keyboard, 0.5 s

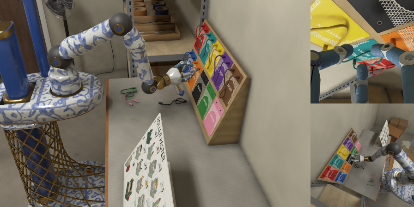R 183 757 1380, 86 -7 50, -45 35 82, 30, tips 0 -23 146, 20 11 147, -20 11 146. Base. Camera 963, 0 57 82, 100 1 0

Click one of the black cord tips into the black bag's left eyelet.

> a15 r14 s2
